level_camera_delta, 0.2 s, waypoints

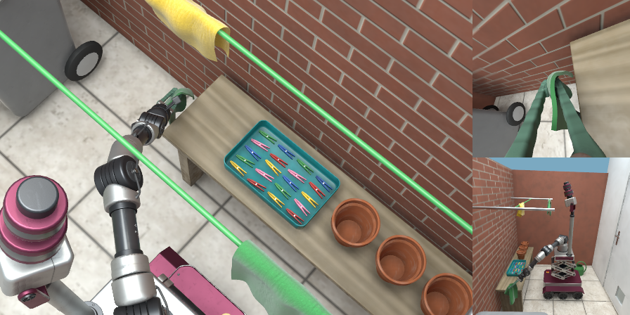R -169 2078 1036, 24 63 74, 80 31 -52, 2. Camera 2602, 2 93 36, 100 -2 0

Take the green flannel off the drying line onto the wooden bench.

R530519488509505502498
